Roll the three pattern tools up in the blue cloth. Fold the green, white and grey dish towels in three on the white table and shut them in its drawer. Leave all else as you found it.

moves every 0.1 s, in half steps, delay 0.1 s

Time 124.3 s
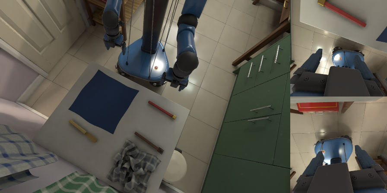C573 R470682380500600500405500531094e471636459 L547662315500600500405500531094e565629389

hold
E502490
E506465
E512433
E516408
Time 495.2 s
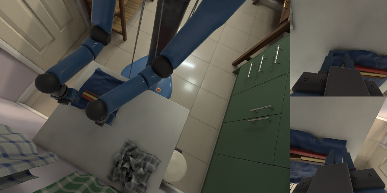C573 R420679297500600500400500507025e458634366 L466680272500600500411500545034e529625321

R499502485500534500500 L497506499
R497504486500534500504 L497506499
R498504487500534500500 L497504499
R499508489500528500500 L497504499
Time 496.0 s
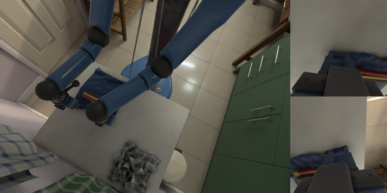C573 R419682291500600501411500545032e456632361 L465683272500600500411500545034e528624321

L500500500
L500500500500500500497
L500500500500500500508
hold
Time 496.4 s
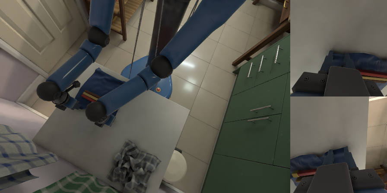C573 R420683291500600500411500545032e456632361 L465683272500600500411500545034e528624321

hold
hold
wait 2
R497502499 L501502497
R496506497 L500506496
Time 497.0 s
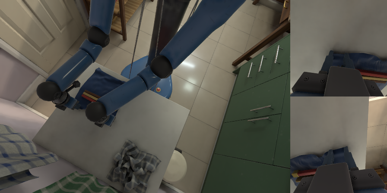C573 R420683291500600500411500545032e456632361 L465683272500600500411500545032e528624321

R496506496498502501500 L499508494
R496506496 L499506494
R499504498
L500500500
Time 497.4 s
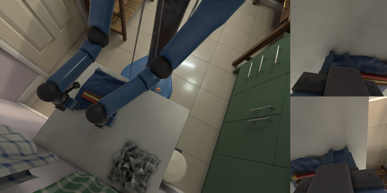C573 R419685290500600500411500546032e456631361 L464685270500600500411500545032e528623320

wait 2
L500500500
R500502500 L500502500
R500504500 L500504500
L500506500
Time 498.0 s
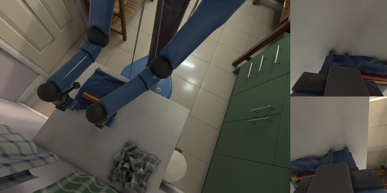C573 R419685290499600500411500546032e456631361 L464685270500600500411500545032e527623320

R500504500500500500494 L500508500499498498494
hold
R500506500
L500506500
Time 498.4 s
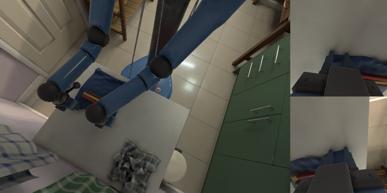C573 R419685290499600499411500546032e456631361 L464685270500600500411500545031e527623319

hold
R500506500 L500508500
R500506500500500500494 L500508500502502499495
hold
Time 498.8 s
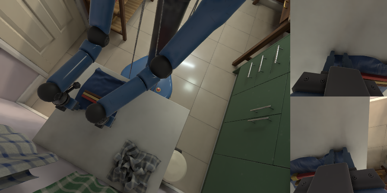C573 R419685290500600499411500546021e456631361 L464685270500600500411500545022e527623319

R502506499500500500494 L500506500500500500494
hold
R502506499502500499495 L498508501499500498494
hold
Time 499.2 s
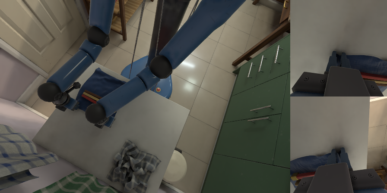C573 R419685290499600499411500546015e456631361 L464685270500600500411500545016e527622319

R502506499500500500497 L498508501500500500497
R504506498
R504506498500500500495 L500508500
L498508501500500500495
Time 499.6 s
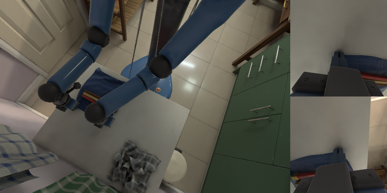C573 R419685290500600500411500546004e456631361 L464685271500600500411500545005e526622319

hold
hold
R502508499
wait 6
R500506500
hold
hold
R502500504 L501504502
R504494507498498501500 L503498505498500501500
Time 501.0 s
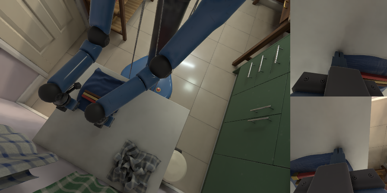C573 R420685290500600500411500546002e456631361 L463685271500600500411500545002e526622319

R504484512496498502500 L505490509496500502500
R506474517495498503500 L507482510495500503500
R508474521492500502500 L509480513493500504500
R509478522492500502500 L510480515491500505500
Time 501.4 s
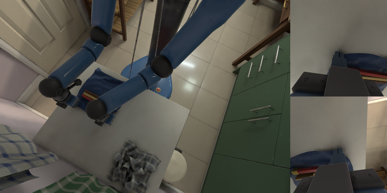C573 R421681293498600496411500545002e458634364 L464682272498600497411500545002e529625322

R510484524493500504500 L511484517491500505500
R511488526491500505500 L512488519493500504500
R511490526491500505500 L512490519492500502500
R512490528491500505500 L512490519490500503500
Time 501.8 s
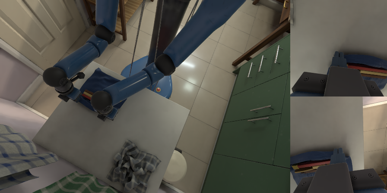C573 R423678297496599490411501545002e462638372 L466679276495599491411500545002e534631328

R513494529493500504500 L511490521491500505500
R513496529493500504500 L512494523493500504500
R512500528493500504500 L513498522493500504500
R512502528495500503500 L514500524495500503500
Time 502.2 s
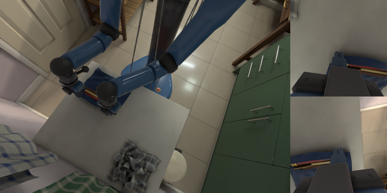C573 R426676304492598483411501545002e466642381 L469677281492598484411500545002e539635333

R512504528496500504500 L513502525495500503500
R513504529496500504500 L513502525495500503500
R515504530495500503500 L514502524495500503500
R514506529495500503500 L513502525495500503500
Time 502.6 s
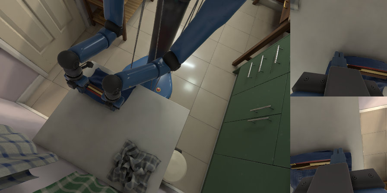C573 R429677311490597479411500545002e470645389 L472678287489597479411500545002e544639338

R513506529496500502500 L513502525495500503500
R513504529496500502500 L514502524495500503500
R512502528495500503500 L513502525496500502500
R512504528495500503500 L513502525496500500500
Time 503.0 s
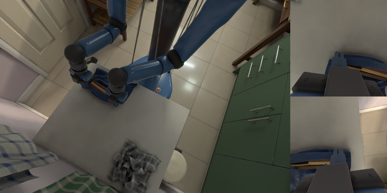C573 R432678317488596475411501545002e475646397 L475678292487596475411500545002e550642343

R512504523496500502500 L513502521496500500500
R508502516497500504500 L509500513496500502500
R502500508 L504500507
R499500503500500500500
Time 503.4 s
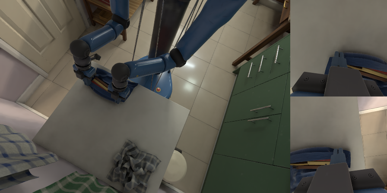C573 R434678321486595472411500545002e478647404 L477678296486595473411500545002e554643347

hold
R500500500
R500500500 L501500497
R495500489503500501500 L497500490
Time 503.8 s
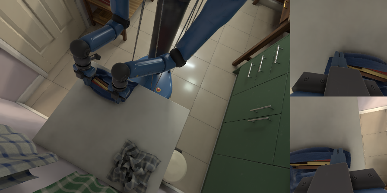C573 R434679321487595472411501545002e479647404 L477678296486595473411500545002e554644347

R488500477504500500500 L493500481504500498500
R483500462505500497500 L486500469504500496500
R477500449505500497500 L479502459504500496500
R475502446506502499500 L477502455505500497500
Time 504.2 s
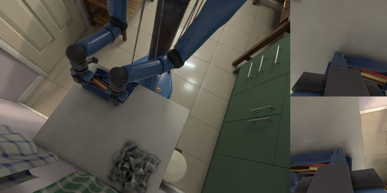C573 R431679315488596475411500545002e475646398 L475678291488596475411500545002e550642344

R477502446505502497500 L477500455505500497500
R477502446504500498500 L477500454
R476502447 L476502452
R474504448 L475504450
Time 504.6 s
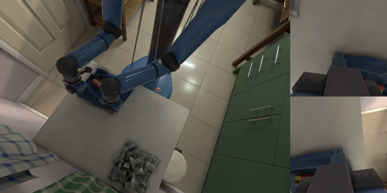C573 R426679303489597479411500545002e468644385 L469679281490597478411501545002e542638337

R473504446 L472504449
R475504446 L474504448
R475504446 L475504450
R475504446498500501500 L475504450
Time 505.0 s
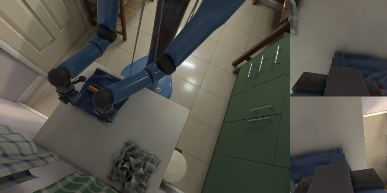C573 R420681291489597479411500545002e463639374 L463680269490597478411501545002e535632329

R472502445496500502500 L474502448496500502500
R472500445491500505500 L473500446491500505500
R472498445488500506500 L472498445486500507500
R472498445487500506500 L472498445486500507500
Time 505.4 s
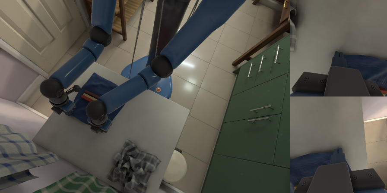C573 R414681280488596476411500545002e458634364 L458681259488596475411501545002e529625322

R471498443488500506500 L472496445486500507500
R471498443488500506500 L472496445485500510500
R473498446488500506500 L473498446486500507500
R478496457489500505500 L478498457489500505500
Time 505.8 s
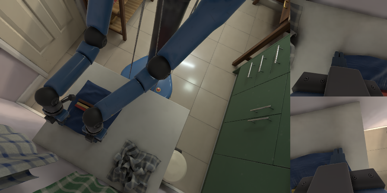C573 R407681265483593467411500546002e454628357 L451681245482592464411500545002e524619316

R485496470493500504500 L485496470491500505500
R492498484 L493498486
hold
hold
